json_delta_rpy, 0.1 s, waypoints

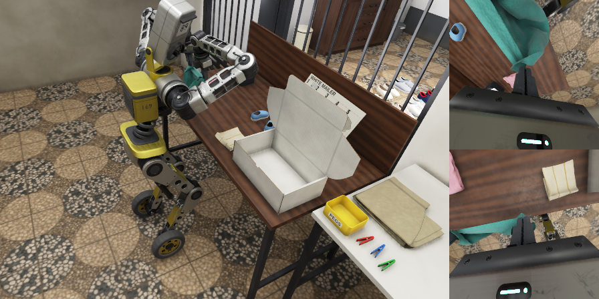R 271 10 1067, 22 0 -98, -2 -100 0, 2. L 274 183 1067, 21 -1 -98, -67 73 -15, 2. Base. Camera -437 -1236 1824, 44 63 -64, 86 -51 8

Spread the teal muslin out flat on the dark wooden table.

{"right": {"position": {"x": -0.5, "y": 0.2, "z": -12.3}, "rotation": {"roll": -0.5, "pitch": -2.4, "yaw": 0.2}, "grip": 0.00}, "left": {"position": {"x": -0.3, "y": 0.0, "z": -7.6}, "rotation": {"roll": 0.0, "pitch": -2.7, "yaw": 0.4}, "grip": 0.00}}
